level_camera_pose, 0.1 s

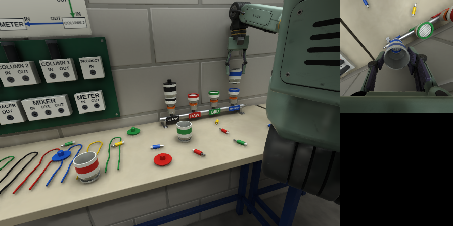R 309 96 774, 0 100 0, -97 0 24, 55. Base. Camera 316, -2 35 93, 100 7 0
R577524443500600500403500524055 B500500500

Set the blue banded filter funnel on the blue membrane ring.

R577525444500600500403500524052
